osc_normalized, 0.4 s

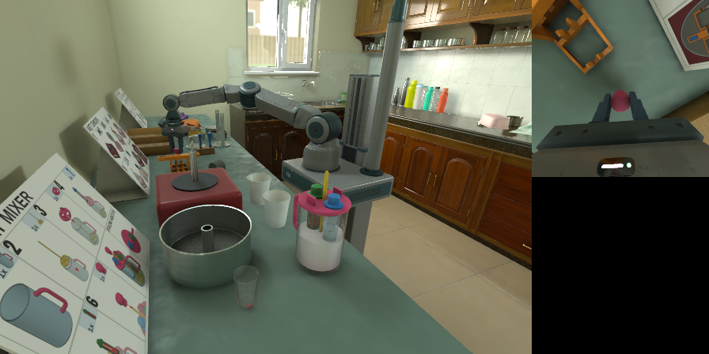R 553 -463 58, 0 -1 -100, 77 -63 1, 32. Base. Camera 769 861 447, -43 -82 -38, -89 46 1

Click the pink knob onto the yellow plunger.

[-0.101, 0.549, 0.362, -0.005, -0.002, -0.014, 0.60, 0.000, 0.000, 0.000]
